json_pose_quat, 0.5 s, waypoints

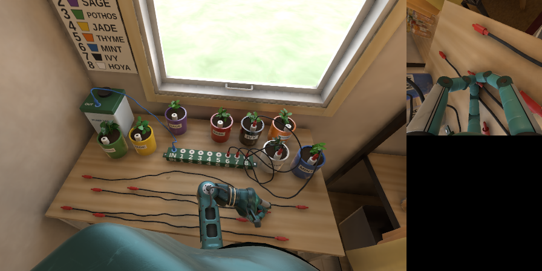R 408 38 17, 40 -56 -72, -42 59 -69, 3, tips 0 -4 148, 10 6 151, -12 7 150. Base. Head 41 52. Camera 85 50 764, 47 41 -78, 66 -75 0
{"arm": {"position": [0.408, 0.038, 0.017], "rotation": [0.116, -0.283, 0.884, -0.353], "gripper": 0.003, "thumb": [0.000, -0.004, 0.148], "index": [0.010, 0.006, 0.151], "middle": [-0.012, 0.007, 0.150]}, "base": [0.000, 0.000, 0.000], "head": [0.721, 0.900]}

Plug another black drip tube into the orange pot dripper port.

{"arm": {"position": [0.408, 0.036, 0.012], "rotation": [0.110, -0.284, 0.885, -0.353], "gripper": 0.009, "thumb": [0.000, 0.006, 0.142], "index": [-0.013, -0.008, 0.134], "middle": [0.010, -0.006, 0.135]}}
